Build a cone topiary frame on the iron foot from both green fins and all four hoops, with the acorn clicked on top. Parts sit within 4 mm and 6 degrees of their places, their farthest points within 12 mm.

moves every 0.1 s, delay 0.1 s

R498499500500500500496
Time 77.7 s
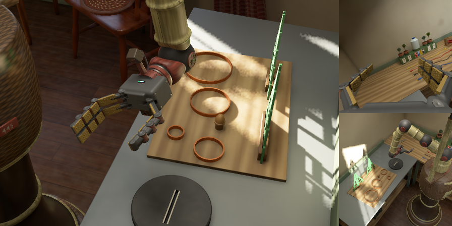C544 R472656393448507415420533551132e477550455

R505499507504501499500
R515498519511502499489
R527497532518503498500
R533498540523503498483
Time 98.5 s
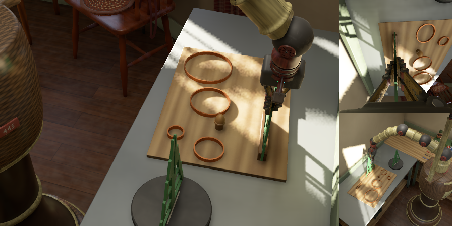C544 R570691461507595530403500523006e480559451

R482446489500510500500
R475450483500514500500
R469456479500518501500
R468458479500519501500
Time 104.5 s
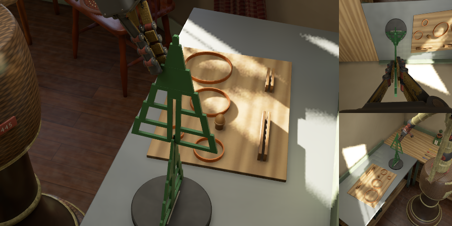C544 R497626414539591486530502595005e401490453

R498509500e504511498
R498516500e504517498
R498520500e504521498
R498525500e506524497
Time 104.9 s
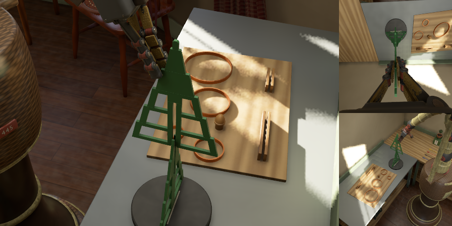C544 R497630414539591485530502595005e401493453

R498527500e508524497
R498525500e507523497
R497522500e505522498
R497521500e504522498
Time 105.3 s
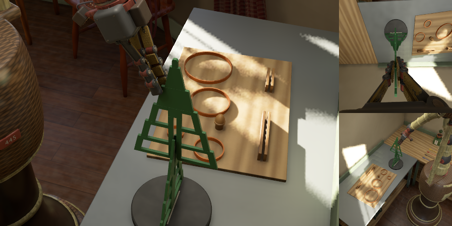C544 R497640414539591485530502595005e402502452

R497520500e504522498
R498520500e504522499
R498521500e504522498
R498521500e504522498
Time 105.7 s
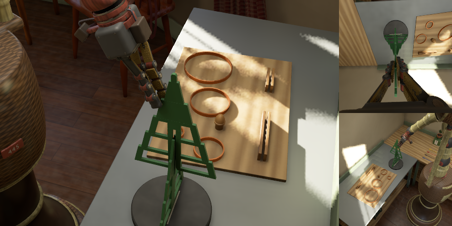C544 R497649414539591486530502595005e402510452

R498520500e504522498
R498519499e503521499
R496524500e506523498
R497532500e510525496
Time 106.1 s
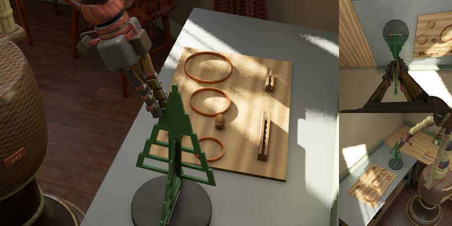C544 R497654414540590485530502595005e401518453

R498535500e511525496
R499532500e509524497
R499530500e508523497
R499531500e509523496
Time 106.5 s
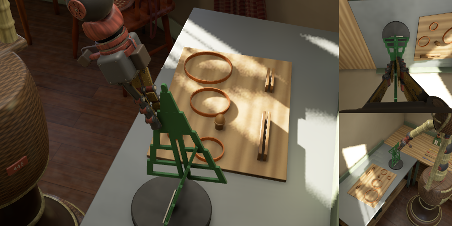C544 R496664414540591485531502595006e400529453

R501532500e511524496
R502532499e510524496
R502530499e509523497
R502527499e507523497
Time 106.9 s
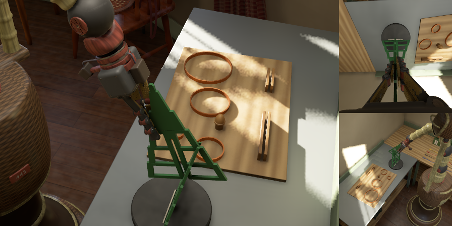C544 R496672414539591486531502595006e401535453

R500528500e508523497
R501533499e511524496
R502535499e513524495
R503535499e518519494
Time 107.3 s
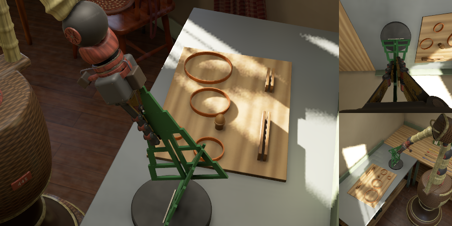C544 R495675414544588484531502595005e397543454

hold
R504501499500500501500
hold
hold
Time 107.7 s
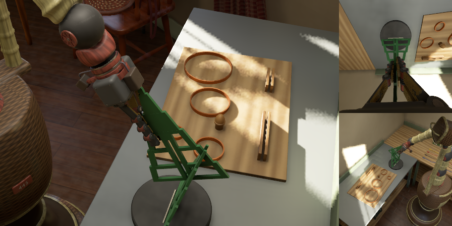C544 R495675415546587483531502595005e393545456

R503506499500500500500
hold
hold
hold
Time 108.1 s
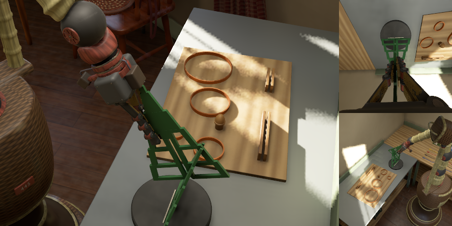C544 R496674414545588483531502595005e393545456

R503505499
R502503499500500501500
R502501499501500502500
R502499499501500503500
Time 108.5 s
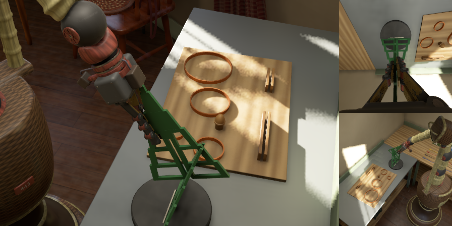C544 R496674414545588484531502595005e393545456

R502496499502500505500
R502493499502500507500
R502491499503500509500
R500489499503500510500
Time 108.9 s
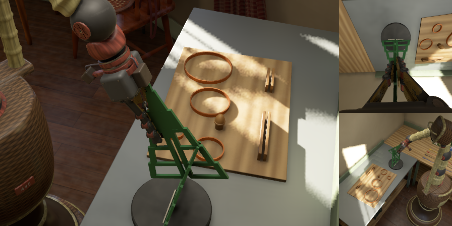C544 R497673414538591486531502595005e395545456

R500487499504500511500
R501486499504500511500
R502488499503500510500
R502490499503500509500
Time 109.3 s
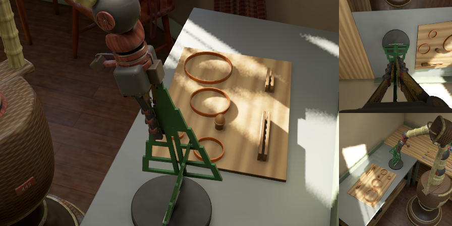C544 R498669414523597491530501595005e400546454

R501491499503501508500
R501493499503501507500
R501495499502500505500
R500497499501500504500
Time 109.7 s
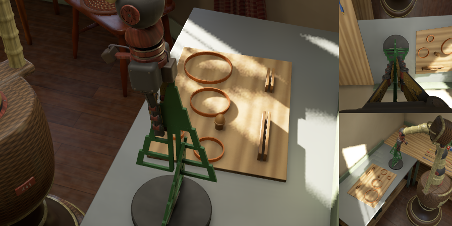C544 R499666413510599495531501595005e406548451

hold
R498498500
hold
hold
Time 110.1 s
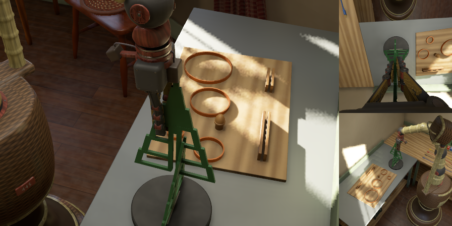C544 R500666413507600496531502595005e408548451

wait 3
R499499500
hold
hold
R500500500
R502501499501500500500
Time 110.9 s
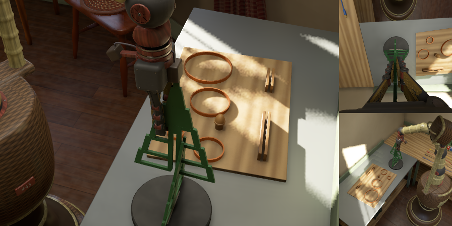C544 R500666413507600496531502595005e408548451

R503502498
R503502498501499500500
R502503499
R500504500
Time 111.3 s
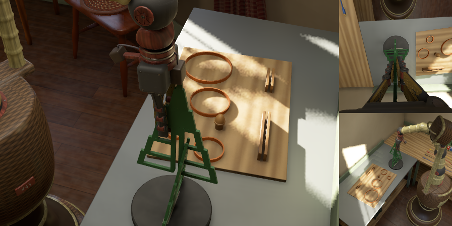C544 R501666412507600497530501595005e410549450

R499506500
R498506500
R498507500
R498506501
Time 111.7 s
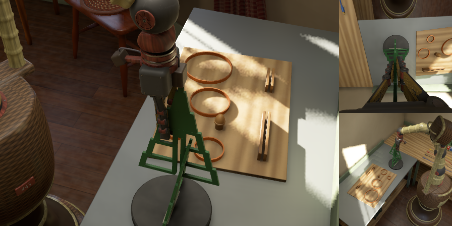C544 R502668412507600496530501595005e411549449

R497507501
R498498500500500500500
R498498500
R499498500501500501500
